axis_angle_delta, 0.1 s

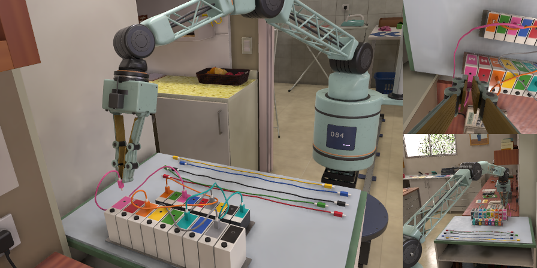R 1113 -412 182, 34 0 -94, -1 100 0, 10. Base. Camera 1692 170 597, -80 -47 -38, -48 87 -7

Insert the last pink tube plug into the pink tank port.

position: 0.0 0.1 -2.4; rotation: -0.57 -0.59 -0.57 0.3; gripper: 0.0
